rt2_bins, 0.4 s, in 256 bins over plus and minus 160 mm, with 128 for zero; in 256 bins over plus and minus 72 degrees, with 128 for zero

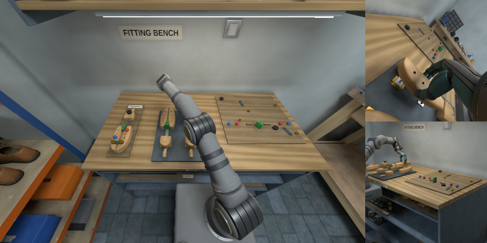R 555 137 101, -2 -1 -100, -1 -100 1, 38, tips 13 13 104, 17 64 105, 3 64 105. Base. Head 0 49. Camera 18 159 623, 65 0 -76, 0 -100 0

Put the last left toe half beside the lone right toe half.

0 128 129 127 128 128 128 181 128 128 128 128 128 128 128 128 128 128 128 128 128 128
